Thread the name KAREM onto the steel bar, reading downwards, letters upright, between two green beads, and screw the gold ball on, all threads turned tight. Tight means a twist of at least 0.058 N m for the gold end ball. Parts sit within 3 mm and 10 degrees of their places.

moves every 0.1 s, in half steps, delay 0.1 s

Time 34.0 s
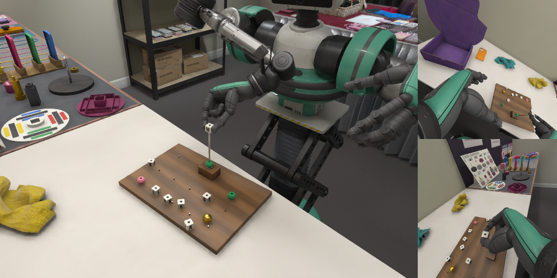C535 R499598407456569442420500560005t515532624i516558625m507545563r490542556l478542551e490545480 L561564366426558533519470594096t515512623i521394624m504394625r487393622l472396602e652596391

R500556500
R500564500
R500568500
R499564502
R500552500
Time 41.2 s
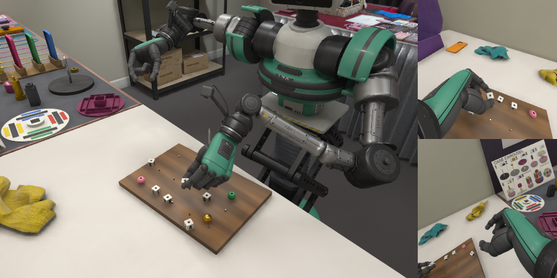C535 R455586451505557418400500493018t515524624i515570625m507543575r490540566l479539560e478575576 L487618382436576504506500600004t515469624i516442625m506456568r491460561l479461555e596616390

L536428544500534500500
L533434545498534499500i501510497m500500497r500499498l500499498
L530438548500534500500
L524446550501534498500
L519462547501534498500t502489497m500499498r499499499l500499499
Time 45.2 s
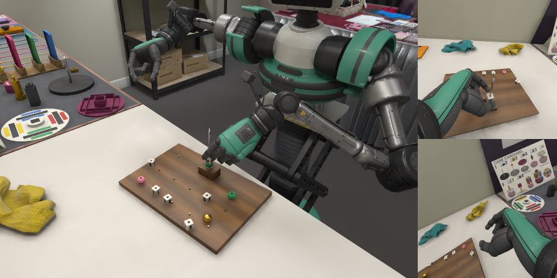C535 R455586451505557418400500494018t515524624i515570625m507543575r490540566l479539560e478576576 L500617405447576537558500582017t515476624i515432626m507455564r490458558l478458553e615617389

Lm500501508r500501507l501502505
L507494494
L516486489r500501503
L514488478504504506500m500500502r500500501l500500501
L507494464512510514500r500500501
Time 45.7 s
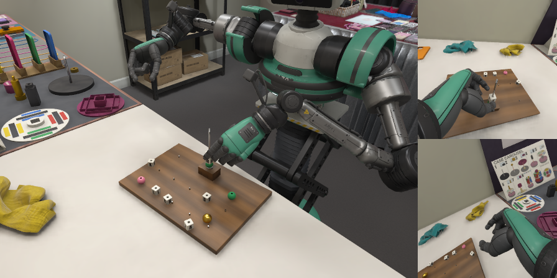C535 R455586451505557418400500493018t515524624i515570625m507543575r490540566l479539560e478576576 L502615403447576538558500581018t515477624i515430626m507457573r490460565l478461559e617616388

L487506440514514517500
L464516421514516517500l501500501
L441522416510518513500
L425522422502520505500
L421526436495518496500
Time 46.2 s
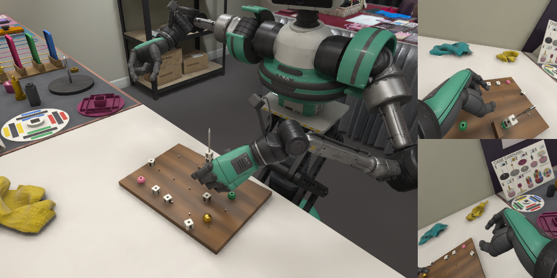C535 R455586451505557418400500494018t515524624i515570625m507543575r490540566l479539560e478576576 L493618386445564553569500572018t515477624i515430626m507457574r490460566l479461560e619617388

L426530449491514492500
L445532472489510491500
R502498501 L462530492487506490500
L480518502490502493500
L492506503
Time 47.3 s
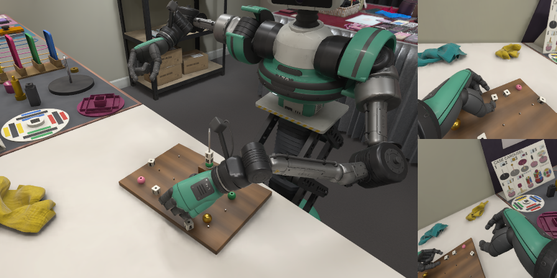C535 R455586451505557418400500494018t515524624i515570625m507543575r490540566l479539560e478576576 L478627377456573552577500564018t515477624i515430626m507457574r490460566l479461560e598614388

L488522512t500498500i500504500
L492518509t500495500i500506500e497500503
L495510507i500506500
L498504504t500496500i500507500
L499502502t500496500i501507500
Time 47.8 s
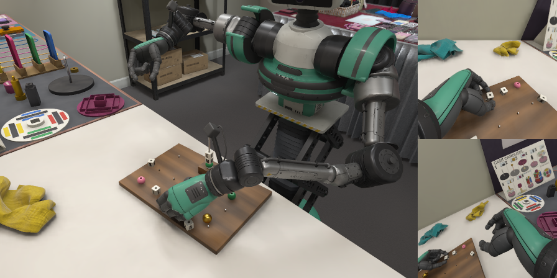C535 R455585451505557418400500494018t515524624i515570625m507543575r490540566l479539560e478575576 L475632380456573552577500564011t515473624i515435626m507457574r490460566l479461560e596615390

Lt500496500i501507499
Lt500496500i501507499
Lt500498499i500504499
Lt500493498i501508498m500500498r500500498l500500498
L500498500t501489497i502511496m500500497r500500497
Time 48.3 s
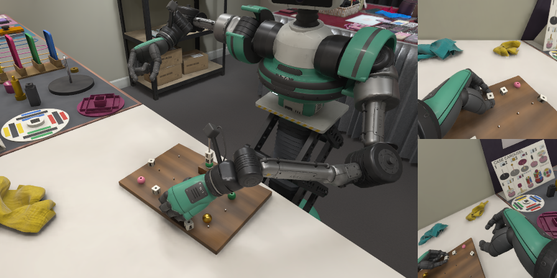C535 R455586451505557418400500494018t515524624i515570625m507543575r490540566l479539560e478575576 L475633380456573552577500564006t515470625i516442626m507457574r490460566l479461560e596615390

L500490500t501488497i502511496m500500497r500500497l501500497
L502478501t501487497i502512496m500500497r500500497
L508458508500496500500m500500497r500500497l501500497
L517442516500494500500m500500497r500500497
L531426529500492500500m500500497r500500497l500500498
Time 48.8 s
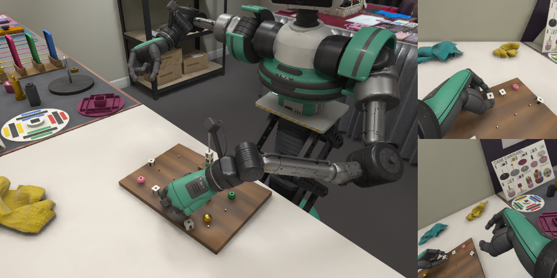C535 R455586451505557418400500494018t515524624i515570625m507543575r490540566l479539560e478575576 L475628381456573552576500565004t515469624i516443626m507457570r490460562l479461556e596614389

L543416542500490500500m500500497r500500497l500500498
L551412548500488500500
L556416552501488498500m500500497r500499498l500499498
L557422555501488498500
L556428557500488500500e522476485
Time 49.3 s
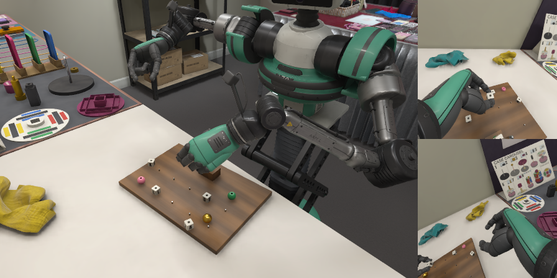C535 R455586451505557418400500493018t515524624i515570625m507543575r490540566l479539560e478575576 L487606391451573547569500572004t515469624i516443626m507457566r490460558l479460553e604610385

L550444552502490501500m500499498r499499499l500499499
L543462542501492498500
L530484531501492498500
L521500522r500499499l500499500
L510504511500498500500
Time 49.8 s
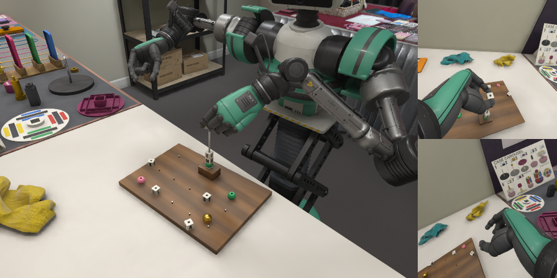C535 R455586451505557418400500493018t515524624i515570625m507543575r490540566l479539560e478575576 L498594403446573542561500579005t515469624i516443626m507455563r490459557l478459551e608606383

hold
hold
L501504503501492498500
L501506503501486498500
L501508503500490500500
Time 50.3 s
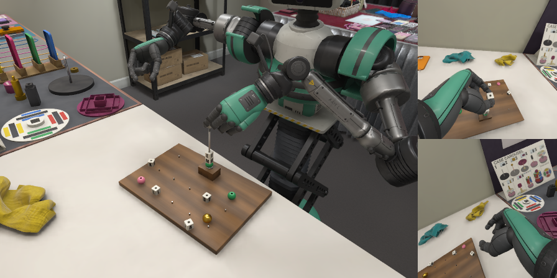C535 R455586451505557418400500494018t515524624i515570625m507543575r490540566l479539560e478575576 L500595404445573540559500581005t515469624i516443626m507455563r490458556l478458551e609607383

L500508500
L500512500
L500512500
hold
L502502501
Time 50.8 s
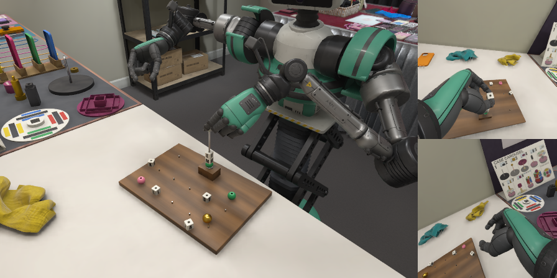C535 R455586451505557418400500493018t515524624i515570625m507543575r490540566l479539560e478575576 L500597405443573538555500584005t515469624i516443626m507455563r490458556l478458551e609608384

hold
hold
L500518500
L500538500t502488497r500499500
L500554500
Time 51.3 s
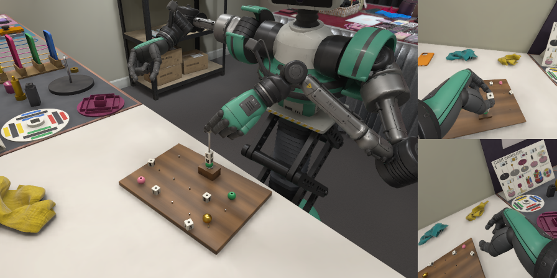C535 R455586451505557418400500494018t515524624i515570625m507543575r490540566l479539560e478575576 L500599405443573537555500584005t515469624i516443626m507455563r490458556l478458551e610609384

L500558500
L500550500
L500536500t501491497i501509497
L500520500t500497499i500503499e511502500
L501510498t500501500i500499500
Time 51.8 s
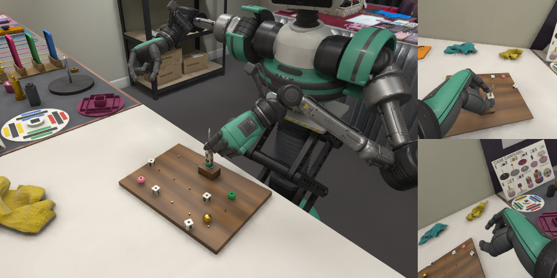C535 R455586451505557418400500493018t515524624i515570625m507543575r490540566l479539560e478575576 L500612405443573538555500583005t516469625i516443626m507455563r490457556l478458551e616614387

Lt500501500i500499500
Lt500502500i500498500
Lt500502500i500498500
Lt500505500i499493500m500500502r500501501l500501501
Lt500507500i499490500m500503504r500500503l500500503
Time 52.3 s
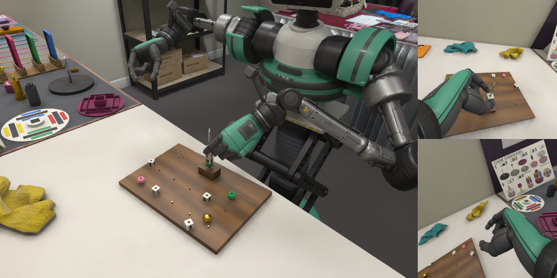C535 R455586451505557418400500494018t515524624i515570625m507543575r490540566l479539560e478576576 L500614405443573538555500584009t515472625i516440626m507455563r490457556l478458551e617614386

Lt500504500m500501507r500502506l500501504
Lt500501500m500500504r500501504l501503504
Lt500499500m499500503l501502504
L502498501i500500499m499500502r500500502l501501503
L508492497m500500502
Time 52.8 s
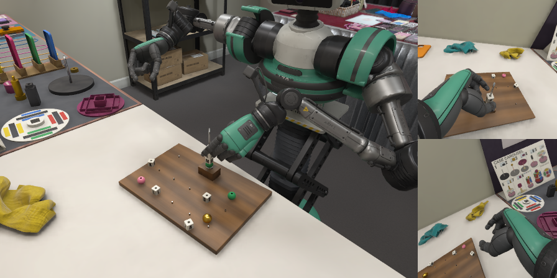C535 R455586451505557418400500494018t515524624i515570625m507543575r490540566l479539560e478576576 L500614405443573538555500584018t515477625i515430626m507457569r490459562l478461557e617614386

L516484489500498500500m500500502r500500502l500500502
L518484484501488503500m500500502r500500502
L517490481503476503500m500500502
L511496474503468503500m500500502
L505502467502464501500m500499502r500501501
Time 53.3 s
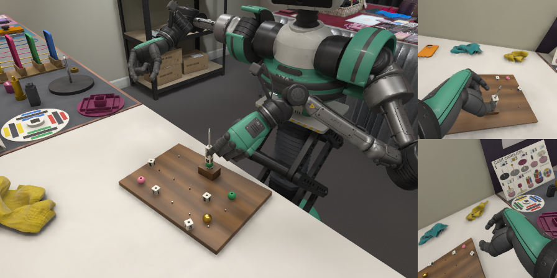C535 R455586451505557418400500493018t515524624i515570625m507543575r490540566l479539560e478576576 L503611401439572533547500588018t515476625i515430625m506457572r490459565l478461559e619613386

L499510462499462497500
L494514458498462495500
L490516457499462493500
L487518455498462490500
L485518454499464487500e447496501
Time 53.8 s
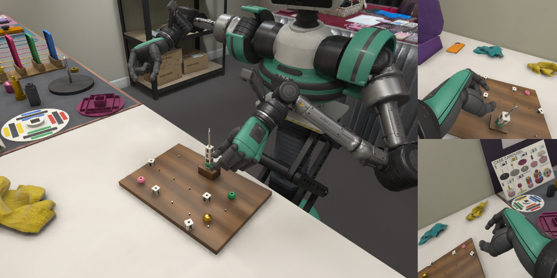C535 R455586451505557418400500494018t515524624i515570625m507543575r490540566l479539560e478576576 L503613390433574510515499599018t515476625i515430625m506457574r490460566l478461559e612615387

L483516453500464485500e443490501
L481516453500466485500
L481518453501466483500
L481518453504466480500
L479518454507468479500
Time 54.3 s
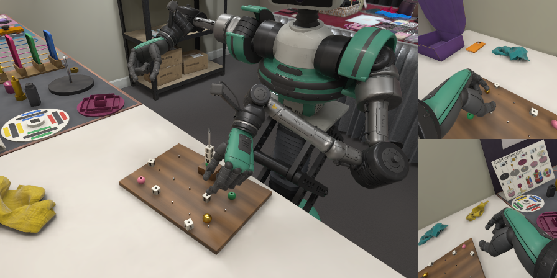C535 R455586451505557418400500494018t515524624i515570625m507543575r490540566l479539560e478575576 L498619376444582490482500598018t515476625i515430625m506457574r490460566l478461559e597614389

L477520457507470479500
L476522464507472479500
L479522473509476480500
L481518483507480483500
L491510492504488491500
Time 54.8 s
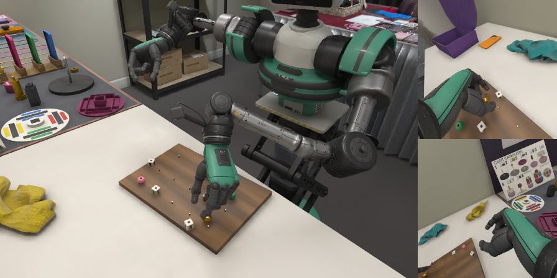C535 R455586451505557418400500494018t515524624i515570625m507543575r490540566l479539560e478575576 L493625366465592484456499590018t515476625i515430625m506457574r490460566l478461559e579609393

hold
hold
hold
L495508496
L488516493
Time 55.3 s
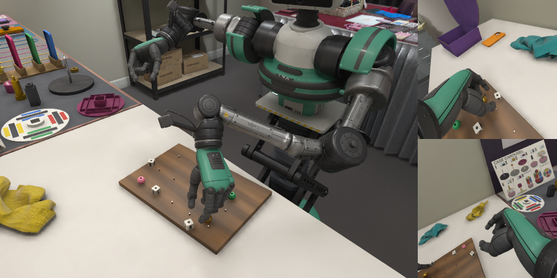C535 R455586451505557418400500493018t515524624i515570625m507543575r490540566l479539560e478575576 L492626365470594484452500588018t515476625i515430625m506457574r490460566l478461559e575607394

L484522491
L483522493t500497500i500502500
L487516494t500494500i500504500
L493510497i500504500
L496504498t500495500i500504500
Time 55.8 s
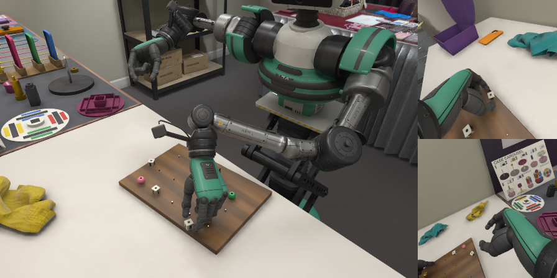C535 R455586451505557418400500494018t515524624i515570625m507543575r490540566l479539560e478575576 L489631363470594484452500588014t515474625i515431625m506457574r490460566l478461559e573608396

L500502500t499495500i500504500
Li500504500
Lt500495500i500504500
Lt500495500i500505500
Lt500498499i500501499
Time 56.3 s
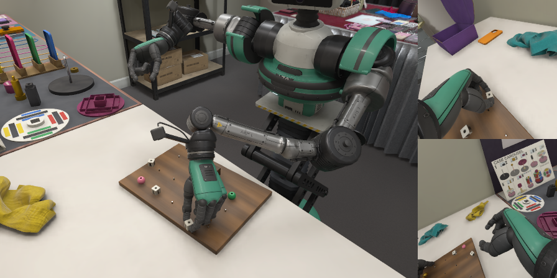C535 R455586451505557418400500494018t515524624i515570625m507543575r490540566l479539560e478575576 L488632362470594484452500588005t515467625i515437625m506457574r490460566l478461559e573608396

L500498500t501495498i501505498m500500499r500500499l501500499
L500490500t501490497i502509497m500500497r500500497l501500497
L500480500500502500500t501489496i502511497e501488492
L502468505500512500500m500500497r500500497l501500497
L508458512500522500500m500500497r500500497
